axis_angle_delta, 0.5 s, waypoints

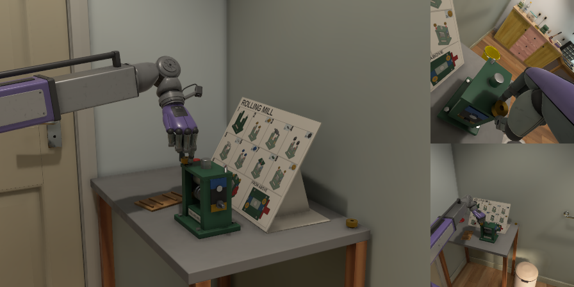R 712 56 163, 1 0 -100, 3 -100 0, 3, tips 7 30 121, 16 64 123, 7 32 71, -8 29 64, -17 31 56. Base. Camera 265 -1266 555, 36 90 -25, 93 -37 -1

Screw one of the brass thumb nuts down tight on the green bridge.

position: -0.1 0.1 0.0; rotation: 0.00 0.01 -1.00 14.5; gripper: 0.0; thumb: 1.7 3.3 -1.7; index: 0.6 -3.4 -1.4; middle: 0.0 -0.1 0.1; ring: 0.0 0.0 -0.1; little: 0.1 0.0 0.1
base: 0.0 0.0 0.0
